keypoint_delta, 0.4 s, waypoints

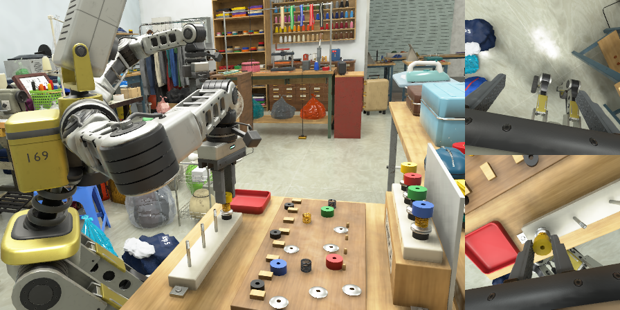R -32 301 753, 0 100 0, -52 0 -85, 27. L -119 165 1263, 0 100 0, 38 0 -92, 110. Base. Camera 377, -2 27 96, 100 6 0

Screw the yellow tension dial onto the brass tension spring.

R500501500496500462505500537 L500500500 B500500500
